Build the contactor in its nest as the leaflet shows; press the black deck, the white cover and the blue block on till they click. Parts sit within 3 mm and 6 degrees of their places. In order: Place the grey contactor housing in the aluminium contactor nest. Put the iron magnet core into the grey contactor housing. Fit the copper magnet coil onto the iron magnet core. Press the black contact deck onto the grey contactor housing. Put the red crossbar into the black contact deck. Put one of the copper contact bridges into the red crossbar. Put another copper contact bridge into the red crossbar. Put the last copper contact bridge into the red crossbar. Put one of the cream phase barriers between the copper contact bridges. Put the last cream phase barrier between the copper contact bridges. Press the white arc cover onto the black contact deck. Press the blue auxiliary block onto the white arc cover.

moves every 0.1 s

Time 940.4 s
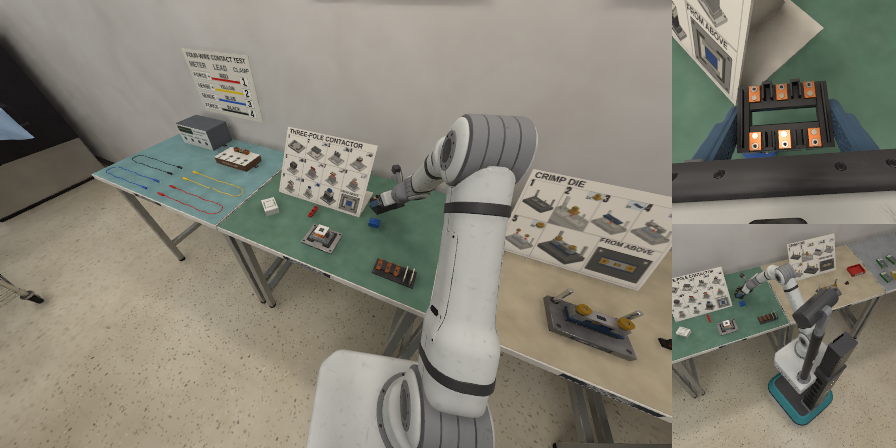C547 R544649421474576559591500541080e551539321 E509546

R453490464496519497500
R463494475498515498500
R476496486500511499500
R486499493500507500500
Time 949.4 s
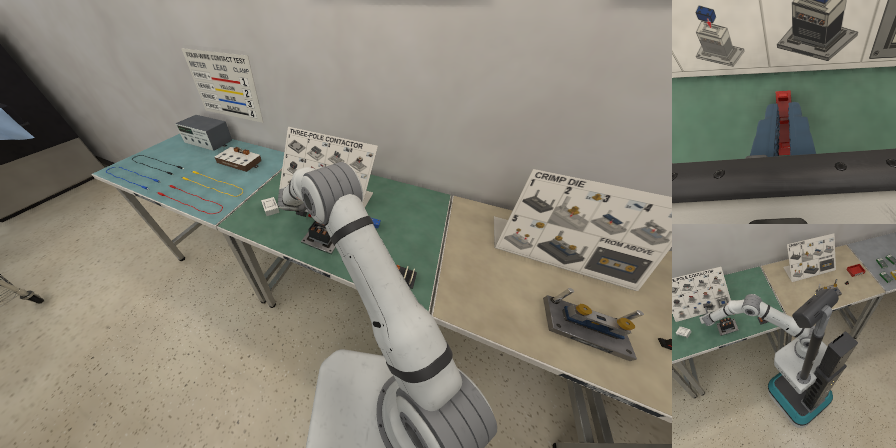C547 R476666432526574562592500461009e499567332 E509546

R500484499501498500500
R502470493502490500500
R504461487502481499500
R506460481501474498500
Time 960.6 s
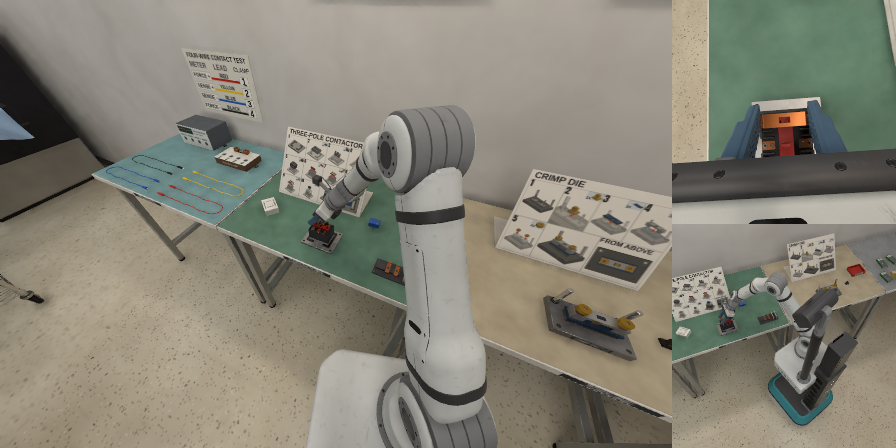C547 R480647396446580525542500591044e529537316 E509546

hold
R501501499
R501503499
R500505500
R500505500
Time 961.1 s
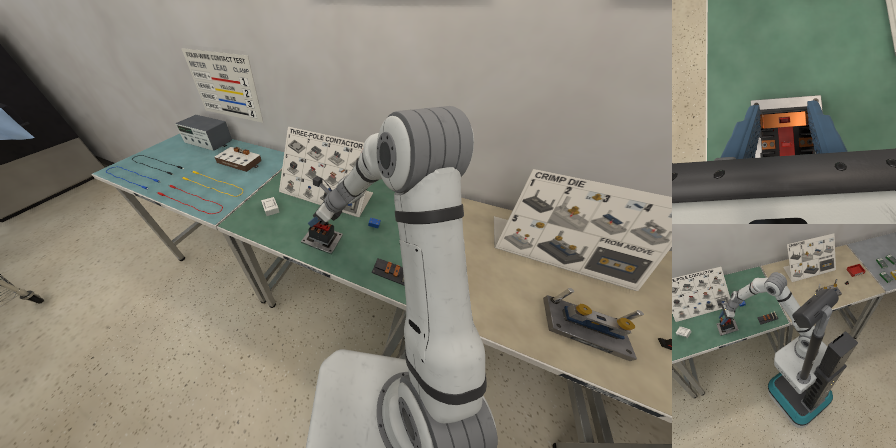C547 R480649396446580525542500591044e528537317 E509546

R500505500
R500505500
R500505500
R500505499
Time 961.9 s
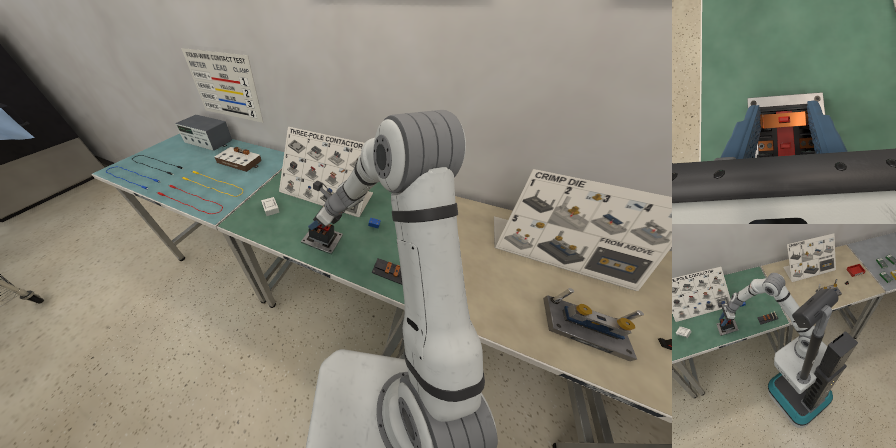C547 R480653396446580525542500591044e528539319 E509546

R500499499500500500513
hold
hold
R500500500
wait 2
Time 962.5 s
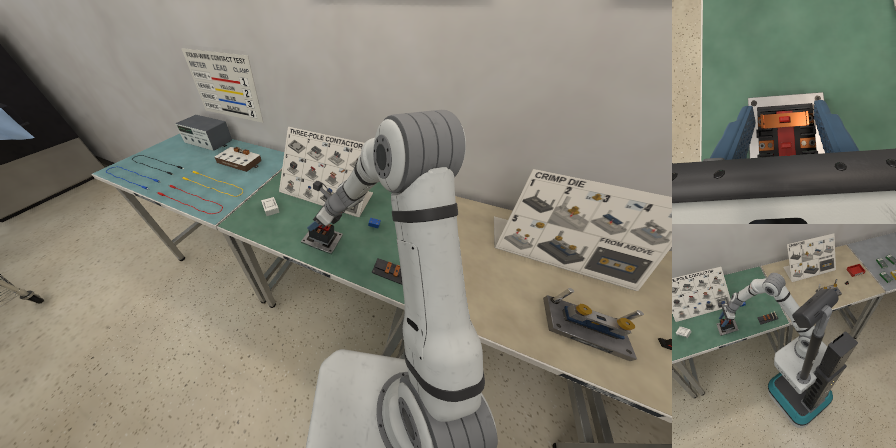C547 R480652396446580525542500591057e528539319 E509546

R500493500
R502487499
R509483495502499500500
R518484489502499499500
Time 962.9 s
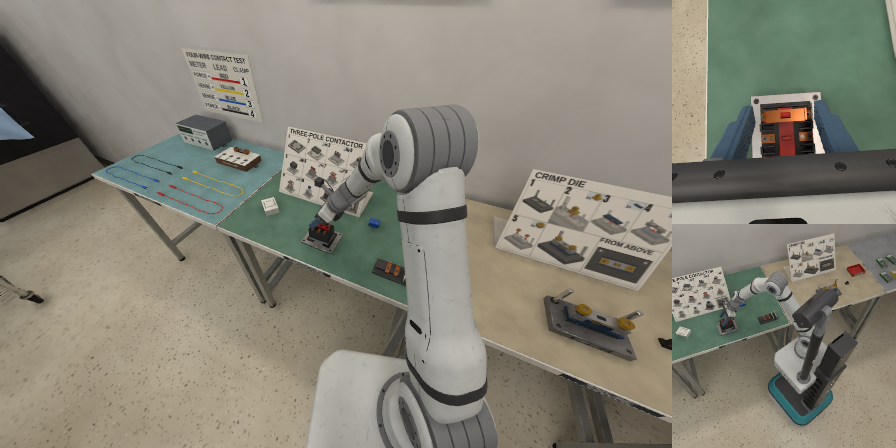C547 R483647395445580526541499591057e529536316 E509546

R532487481502498499500
R543493474502497498504
R549498471502497498500
R550502470502497498500
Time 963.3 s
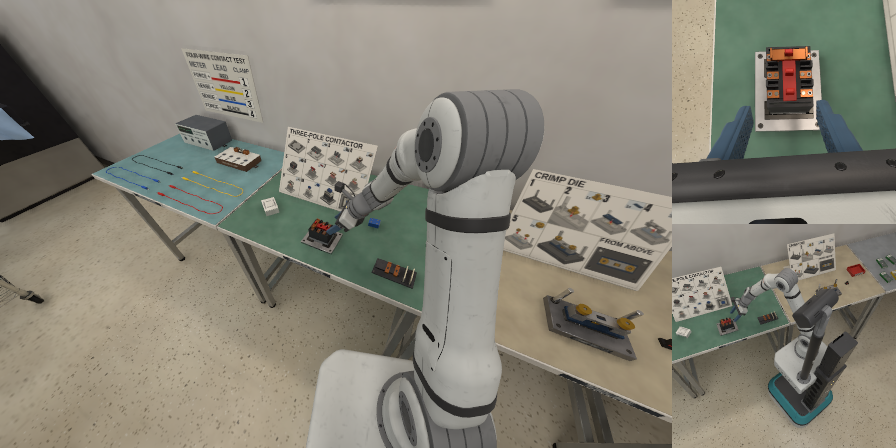C547 R501645384446580527538494592061e537530307 E509546

R550505470
R551507470501499499500
R551510469
R550512470500501500500
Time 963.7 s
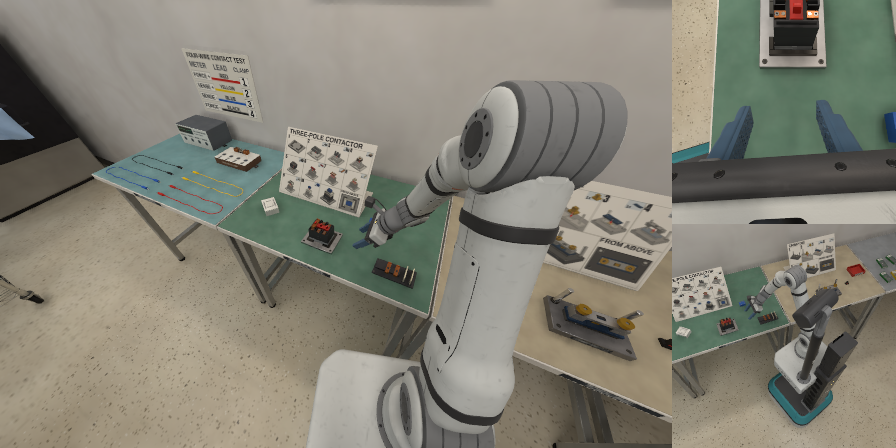C547 R522648371447580528537492593061e547526301 E509546

R549516470499502500500
R547520472498503500500
R540524475497503501500
R531526480496503502500
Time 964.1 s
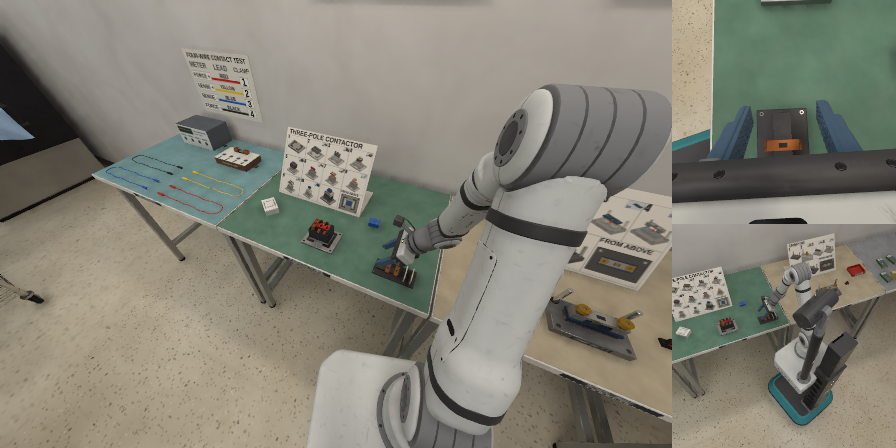C547 R541656360446580528541495591061e557527302 E509546

R519523488496502502500
R508517494497501501500
R502509498498500500500
hold
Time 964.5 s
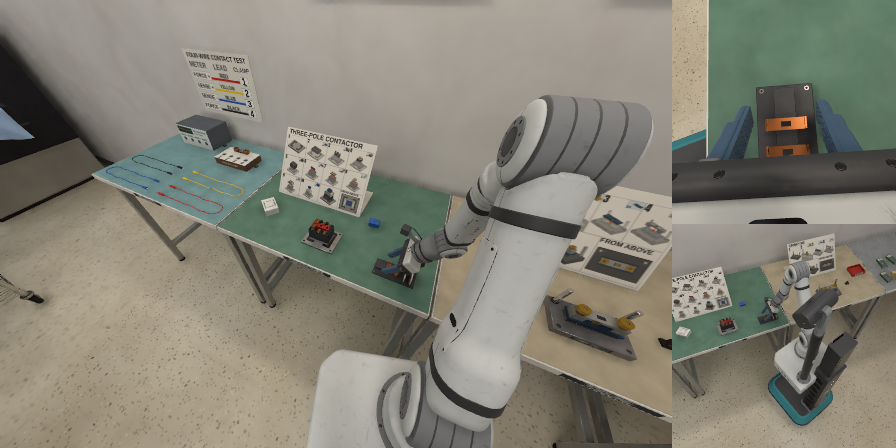C547 R544662358445580526542500591061e563531307 E509546

hold
R500500500
hold
R501503500
R501505500500501500500
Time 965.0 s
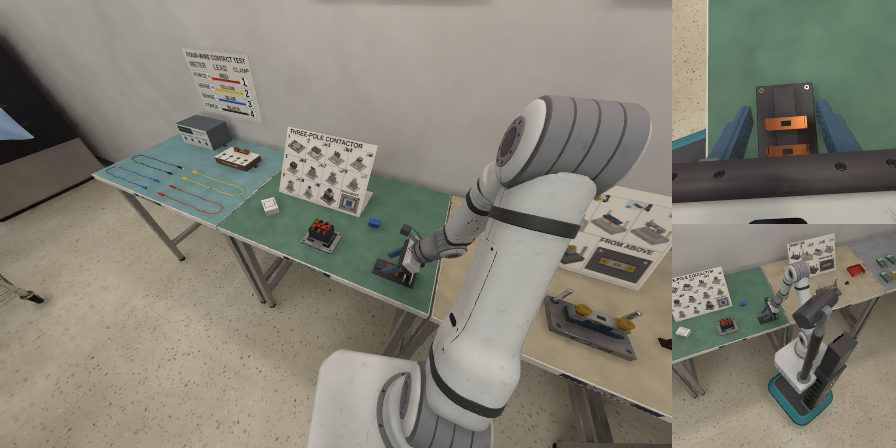C547 R544663358445580525542500591061e563531307 E509546

R501508500
R500509500
R500509500
R500507500
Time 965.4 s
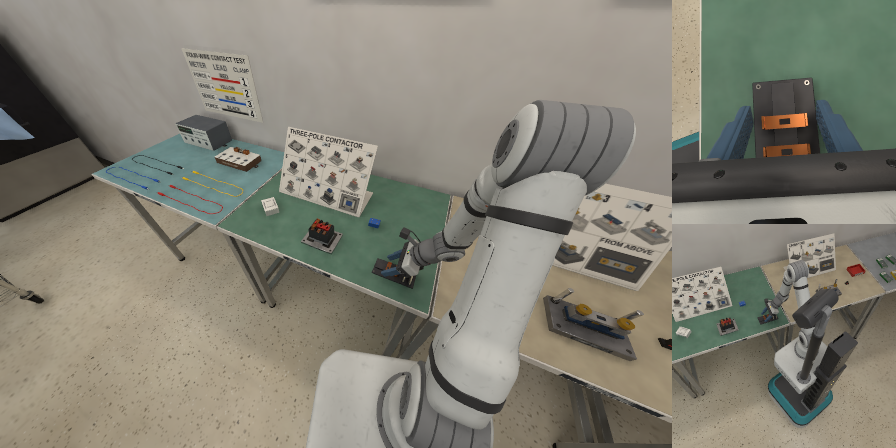C547 R544666358446580526543500590061e564534310 E509546

hold
R500501500
hold
R500500500500500500475
hold
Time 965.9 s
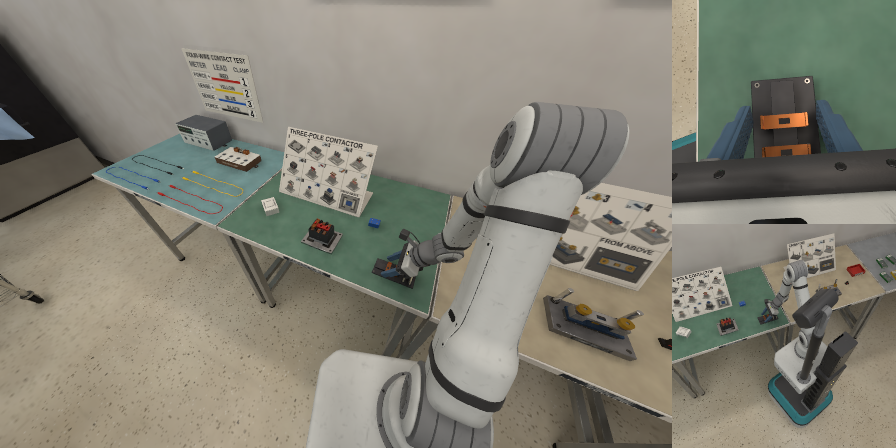C547 R544668358446580526543500590061e564534311 E509546

hold
hold
hold
hold
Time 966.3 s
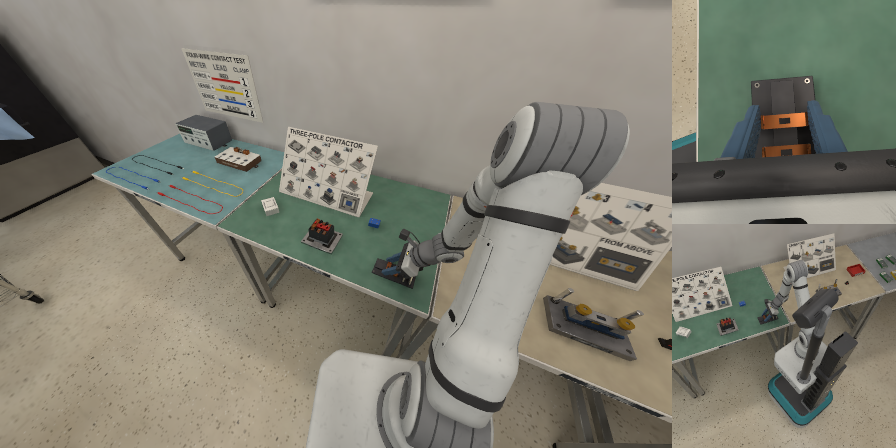C547 R544667358446580526543500590044e564534311 E509546

hold
hold
R500493500
R498485502502500499500
R489475507504499498490
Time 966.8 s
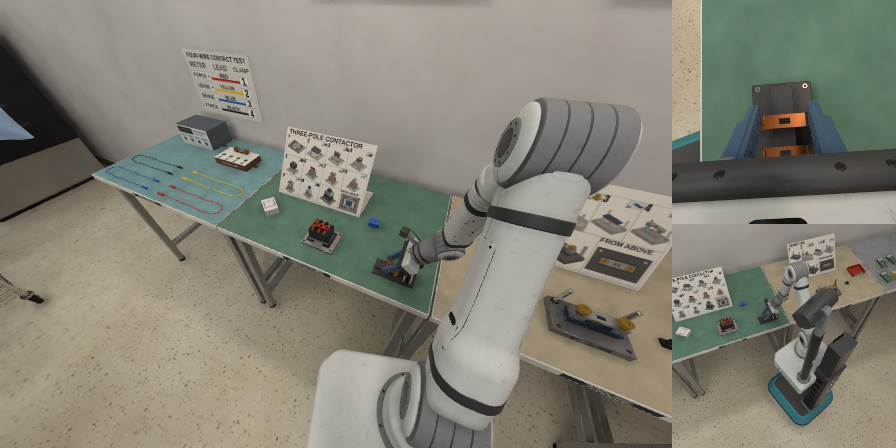C547 R544663359446580527543497590044e563532309 E509546

R479468513505498498500
R467467521504497498500
R458471526503496499500
R452476530
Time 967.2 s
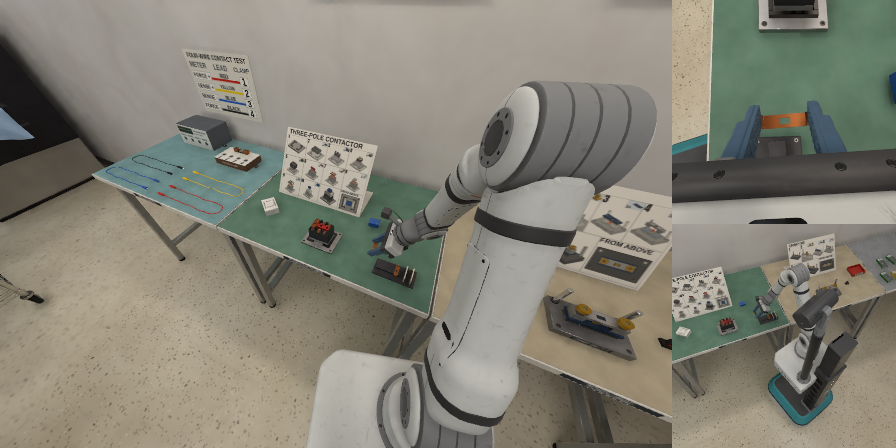C547 R531652366448580529539492592044e552526301 E509546

R450481531500498500500
R449485531499499501500
R448489532499500502500
R448492532499502502500
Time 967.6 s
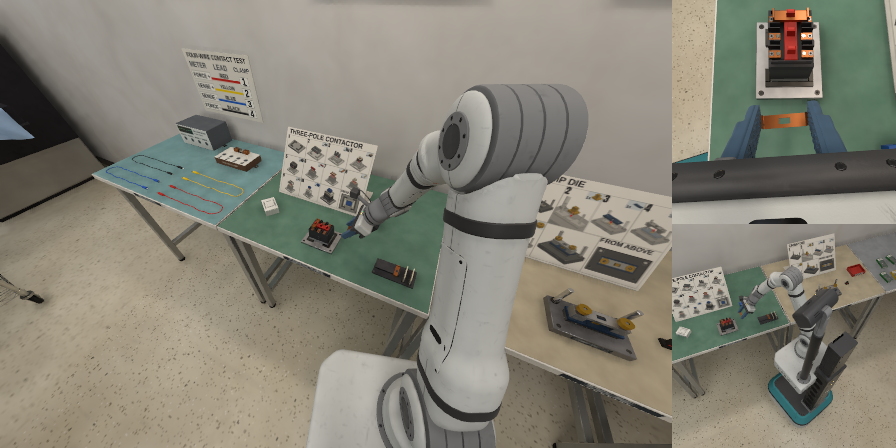C547 R507645381446580527537494593044e542527304 E509546

R448495532498502502500
R452500529497503503500
R460505525497503502500
R473508517498503502500
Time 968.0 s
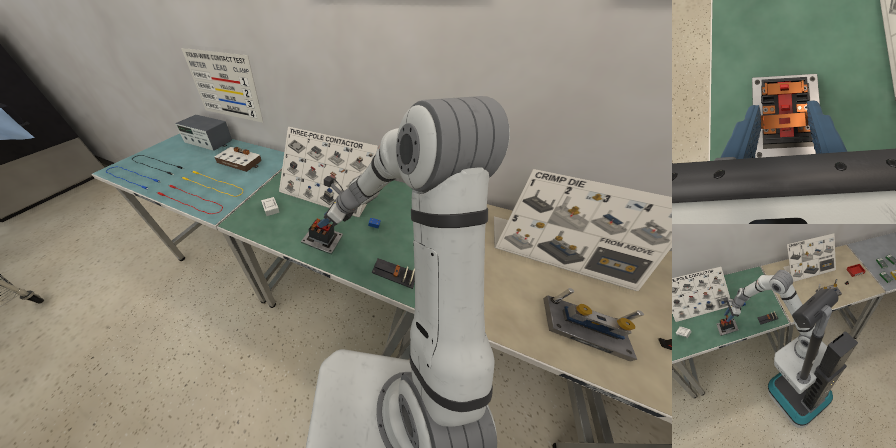C547 R488645392446580526541498591044e533533311 E509546

R486509509498502501500
R495506504
hold
hold
hold
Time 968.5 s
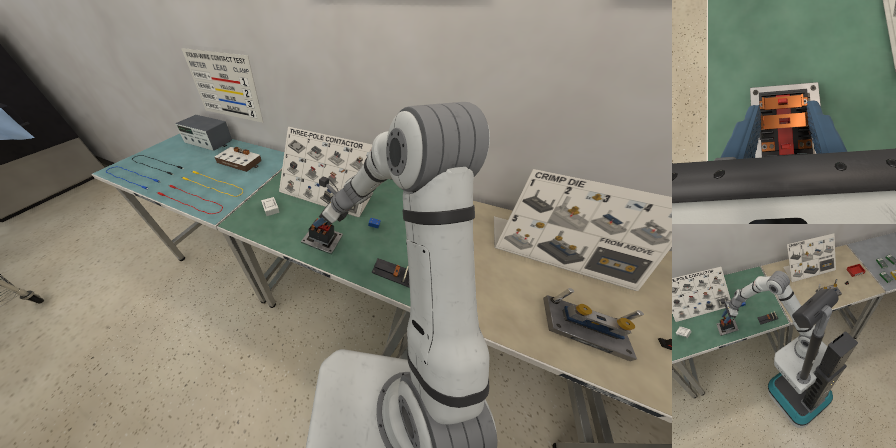C547 R485647394445580525542500591044e531535315 E509546

hold
hold
R500502499
R500504498
R500505499
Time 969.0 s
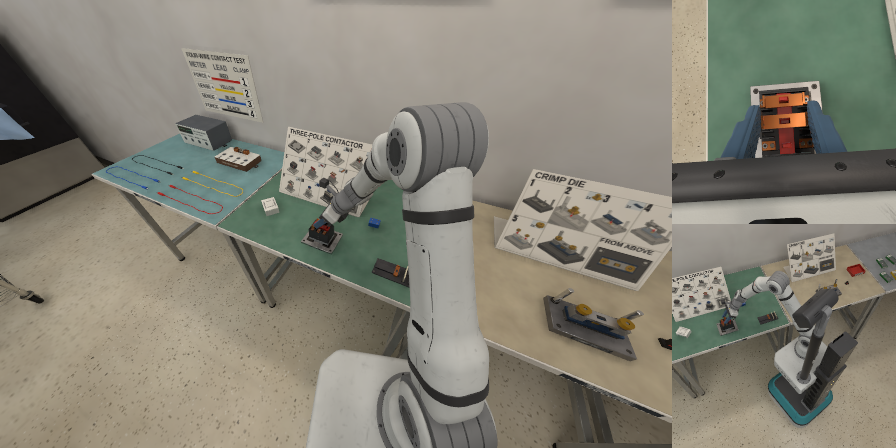C547 R485648394445580525542500591044e531535315 E509546

R500504500
R500505500
R500505500
R500505500
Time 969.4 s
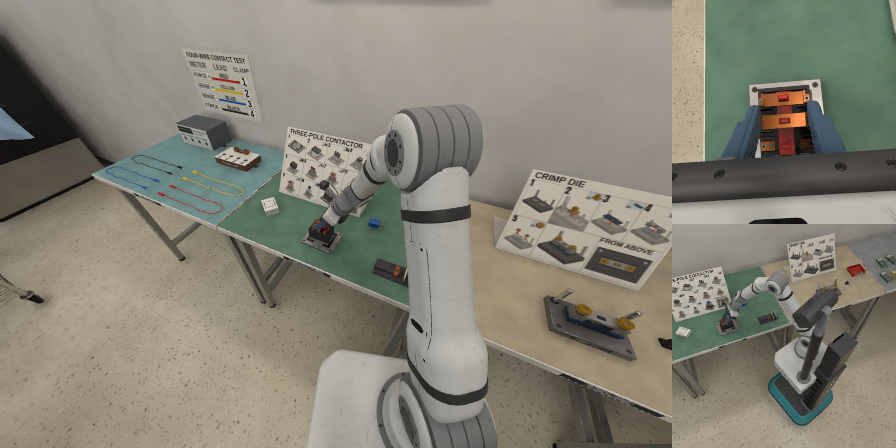C547 R485650394445580525542500591044e531536316 E509546

R500505500
R500505499
R500505499
hold
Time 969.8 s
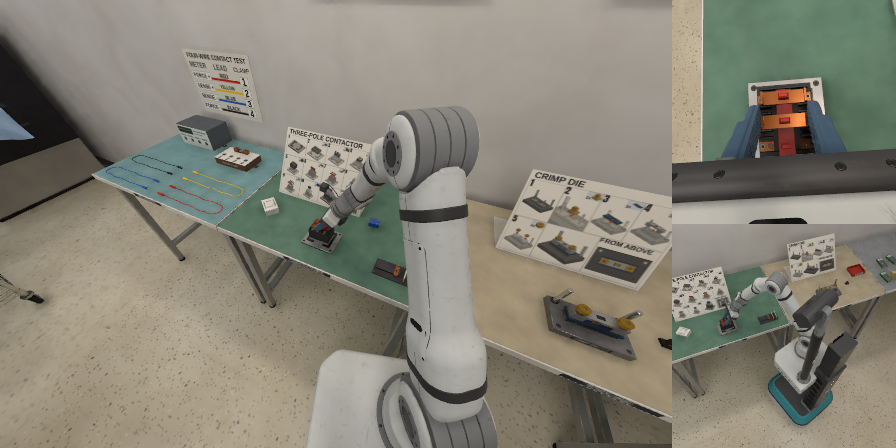C547 R485652394445580526542500591044e531537318 E509546

R500502500500500500515
R500502500500500500513
hold
hold
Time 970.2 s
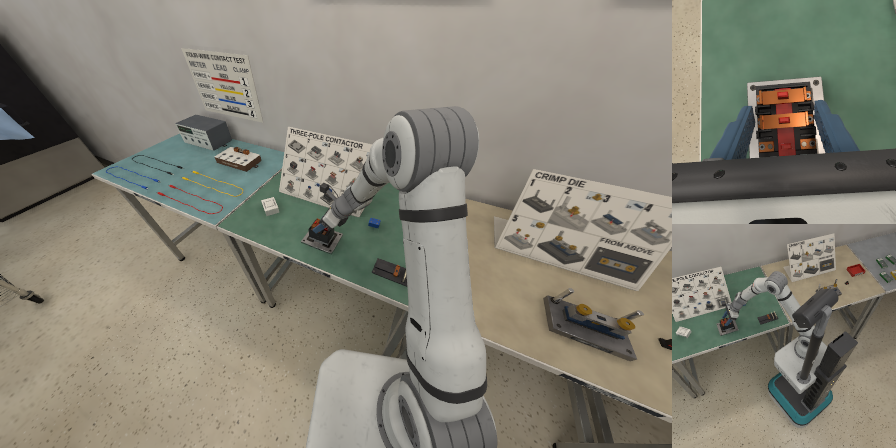C547 R485653394445580526542500591057e531537318 E509546

hold
hold
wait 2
R500493500
R502487499
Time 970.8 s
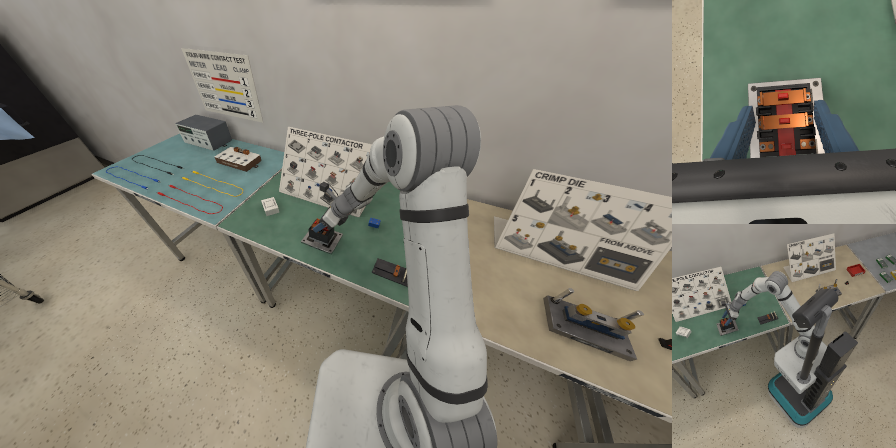C547 R485651394445580526542500591057e531537317 E509546

R509483495501499499500
R519484489502498499500
R533487481503497499500
R544493473503497498504
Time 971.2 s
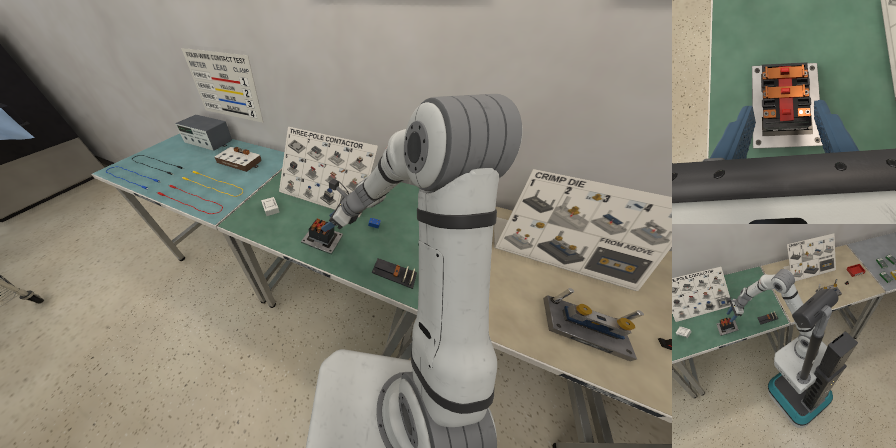C547 R496645388446580527539496592057e535532310 E509546

R550498470502497498500
R551501469501497498500
R552504470500498498500
R552507469500499498500
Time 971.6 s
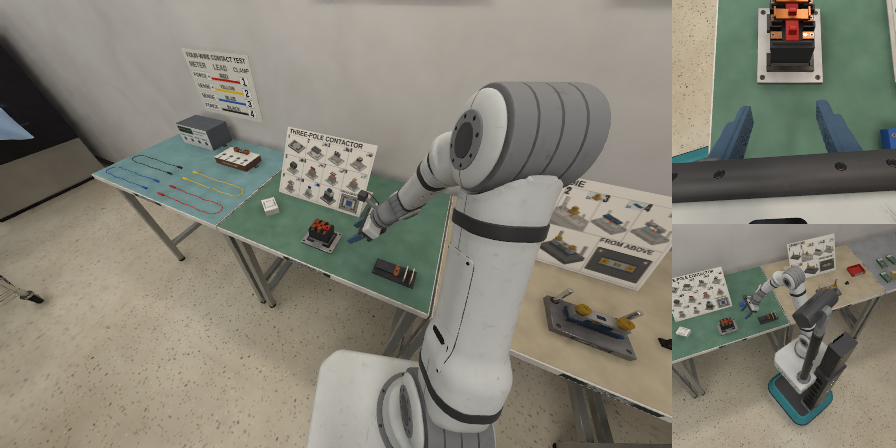C547 R518645375447580527536493593061e545526302 E509546

R551509469500500499500
R551512470500502499500
R550515470499503500500
R548519471498503501500
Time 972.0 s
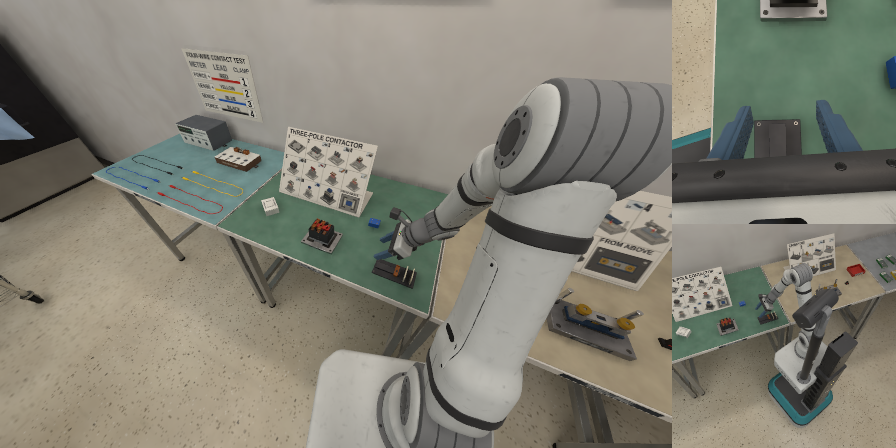C547 R539651362447580528539493592061e554525298 E509546

R542523475497503502500
R534525480497503502500
R520523487496502502500
R509517494496501501500
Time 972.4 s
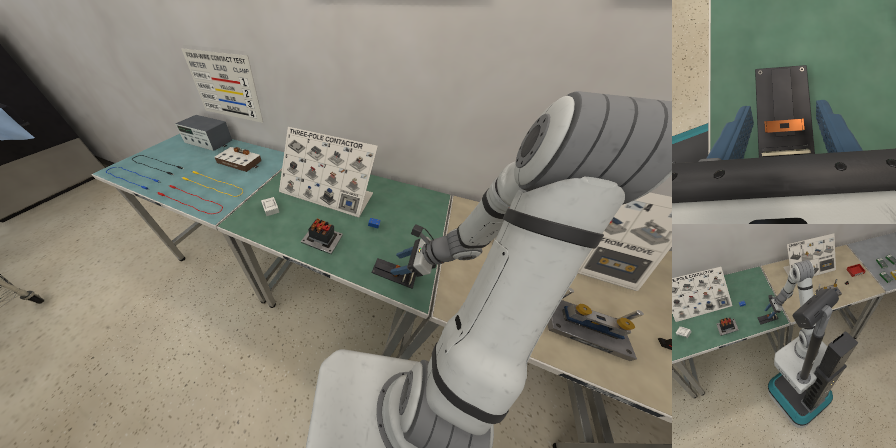C547 R551660355445580526542499591061e565529302 E509546

R502509498
hold
R500500499500500500500
hold
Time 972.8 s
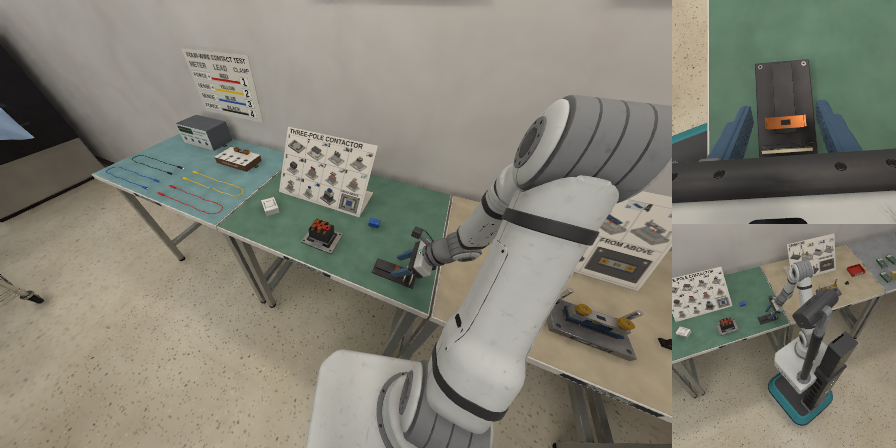C547 R551662355446580526542500591061e566531304 E509546

R500501500
R500503500
R500506500
R500509500
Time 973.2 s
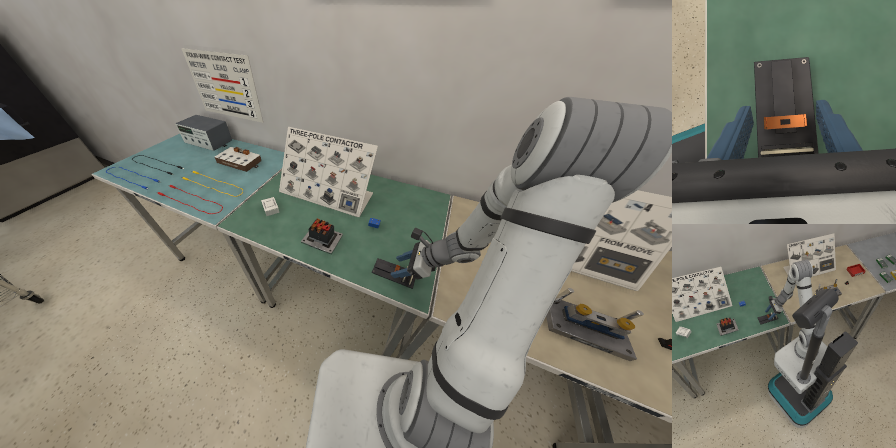C547 R551663355446580526542500591061e567531306 E509546

R500511500
R500510499
R500508500
hold
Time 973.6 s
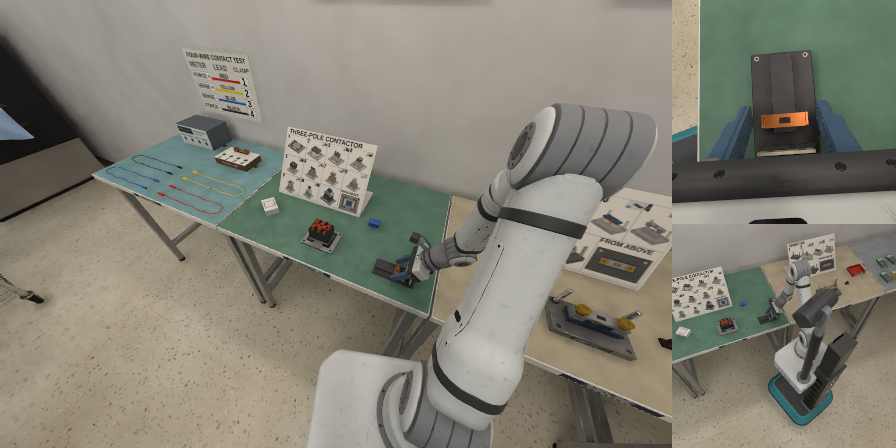C547 R551667355446580526542500591061e568534309 E509546

R500501500
hold
R500500500500500501475
hold
hold
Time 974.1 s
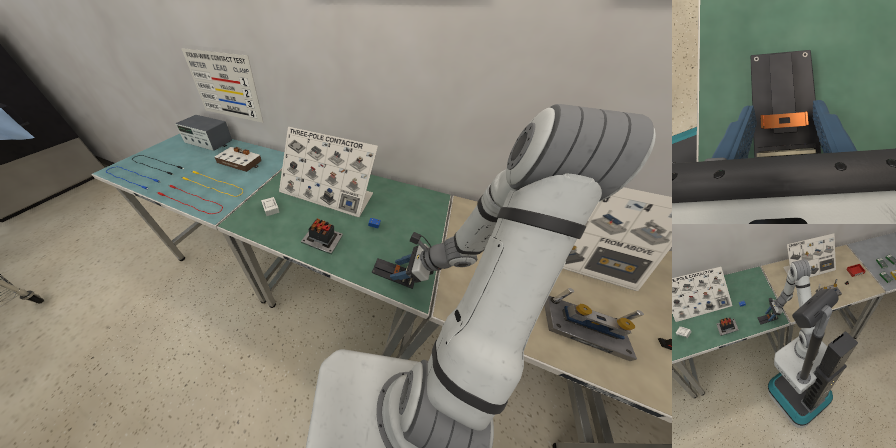C547 R551667355445579526542500591050e569534309 E509546

hold
hold
hold
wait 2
R500493500501500499500
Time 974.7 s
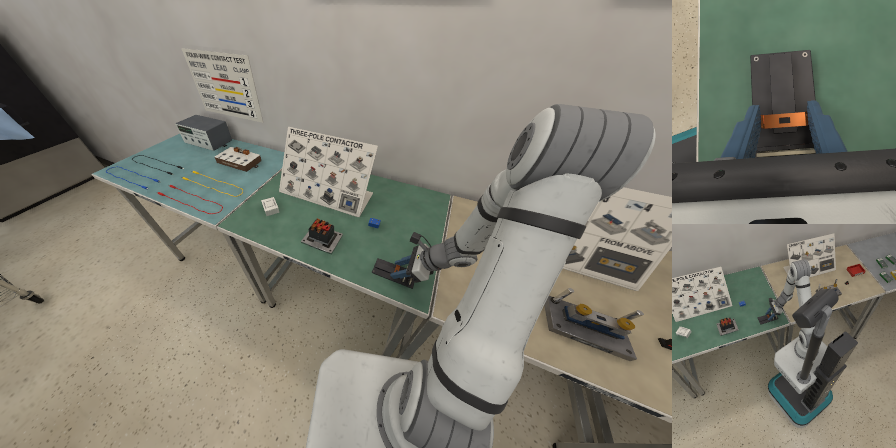C547 R551667355445579526542500591044e569534309 E509546

R497484502502500499500
R488474507503499498500
R478468514505498497500
R466468522504497497500
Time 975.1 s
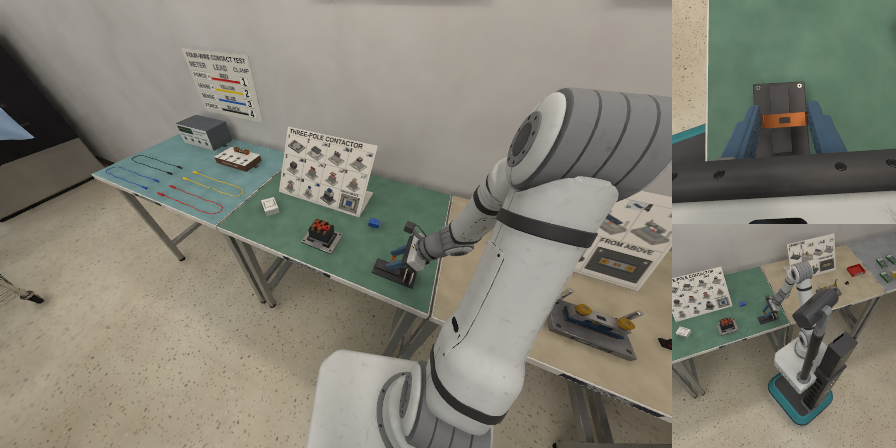C547 R545656359448580529541493591044e562528302 E509546

R456471527503496498500
R451477530
R449481531501498501500
R448485532500499502500
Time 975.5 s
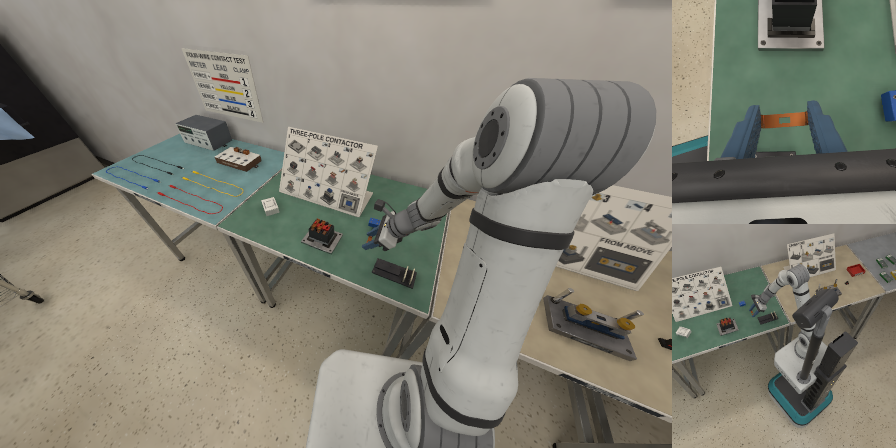C547 R524647372447580528537492593044e550525299 E509546

R448489532499500502500
R448492532499502502500
R448495532498503503500
R452500530498503503500
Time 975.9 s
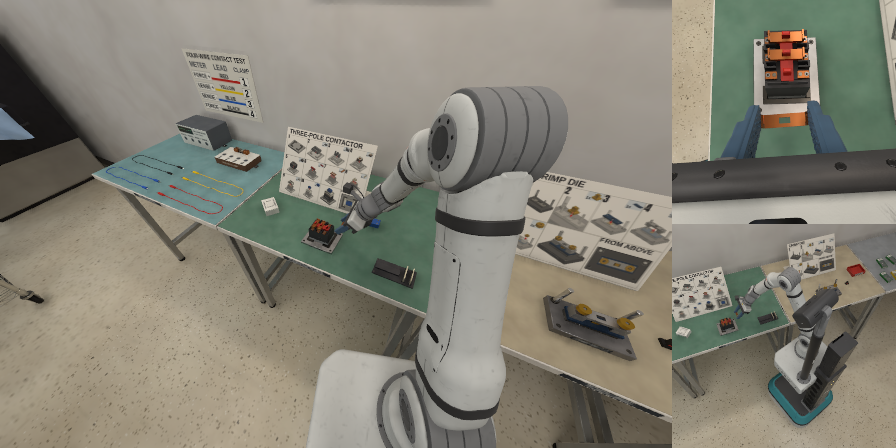C547 R502644385446580527539495592044e540528305 E509546

R458505526497503503500
R472508517497502502500
R485509509498501501500
R495506504499501501500
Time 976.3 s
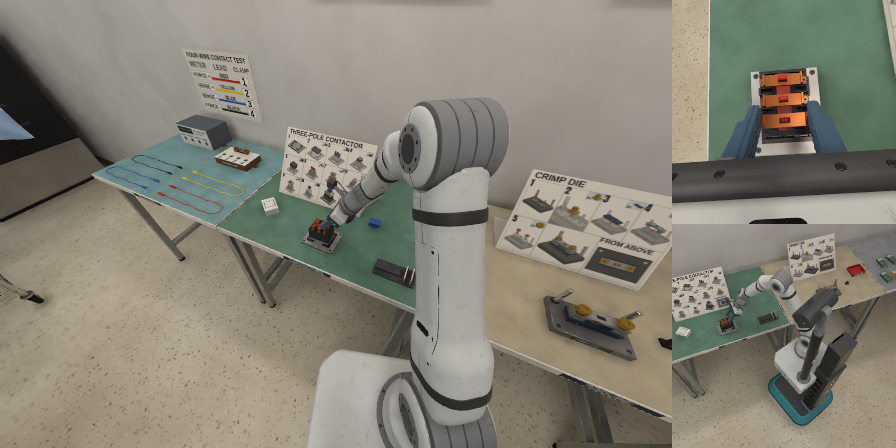C547 R491647391445580525541499591044e534533313 E509546

hold
hold
hold
R500501500
R500503500
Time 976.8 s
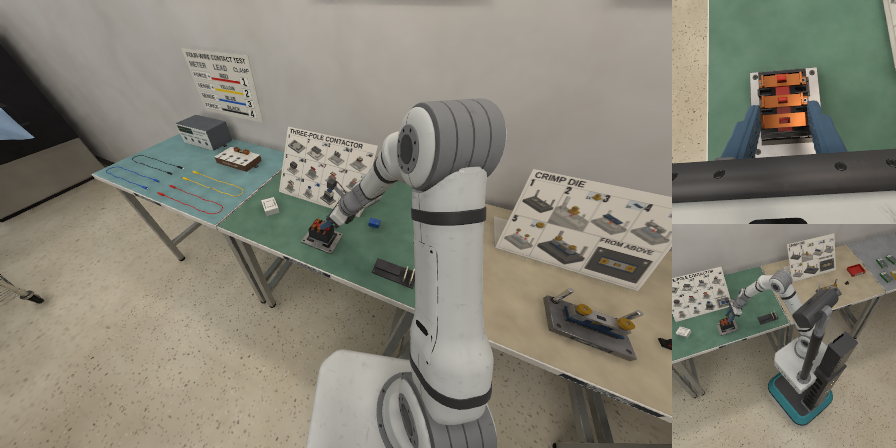C547 R491647391445579525542500591044e534534313 E509546

R500504499
R500505499
R500505500
R500505500
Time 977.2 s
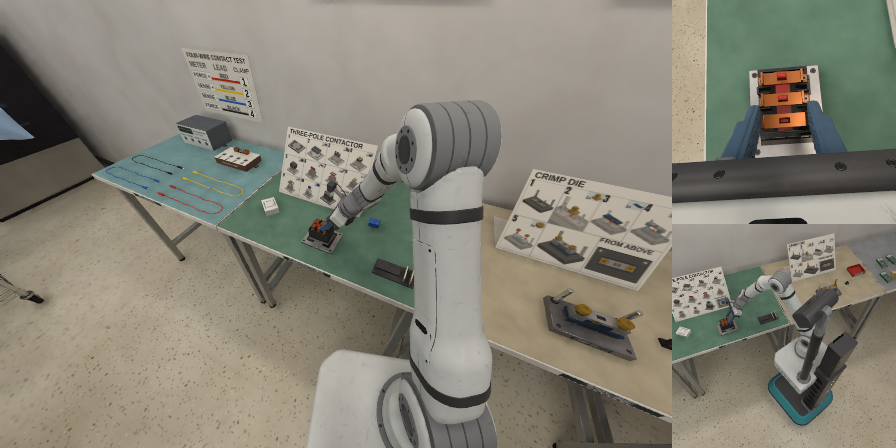C547 R491649391445579525542500591044e534535315 E509546

R500505500
R500505499
R500505500
R500505500
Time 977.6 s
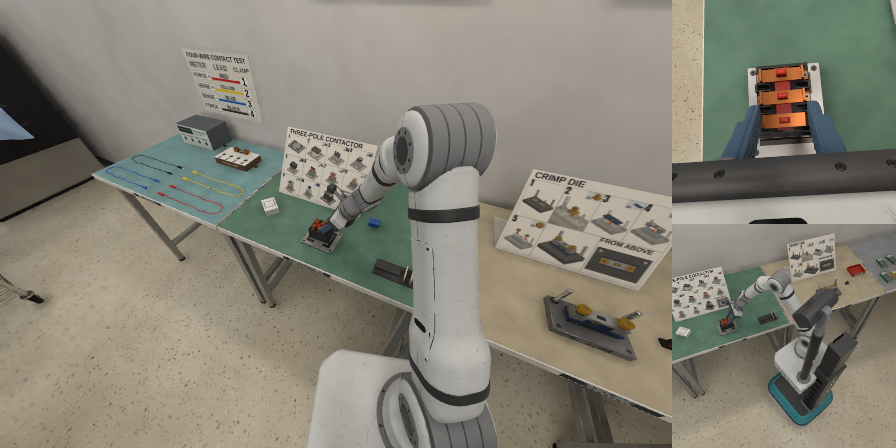C547 R491652391445579525542500591044e534536316 E509546

R500503500
hold
R500502499500500499514
R500502499500500499513
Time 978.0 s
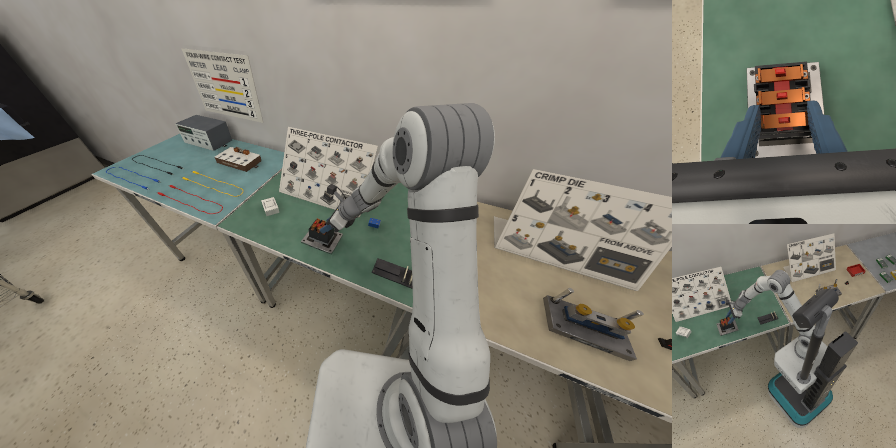C547 R491652391445579526542500591044e534536316 E509546

hold
hold
R500500500
hold
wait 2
